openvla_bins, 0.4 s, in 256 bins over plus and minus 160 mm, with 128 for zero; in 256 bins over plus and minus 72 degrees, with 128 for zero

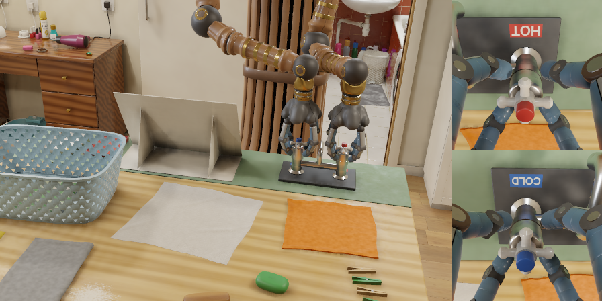R 246 -8 1833, -2 90 44, 55 38 -74, 53, tips 0 -37 179, 37 0 179, 0 36 179, -37 0 179. L 393 9 1806, -3 90 44, 84 -21 50, 53, tips 0 36 179, 36 0 179, 0 -36 179, -35 0 178. Base. Camera 899, 2 -90 -44

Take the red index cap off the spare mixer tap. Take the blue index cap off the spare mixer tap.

129 103 116 128 129 128 69 128 128 128 128 128 128 128 128 128 128 128 128 128 104 116 128 128 128 68 128 128 128 128 128 128 128 128 128 128 128 128 128 128 128
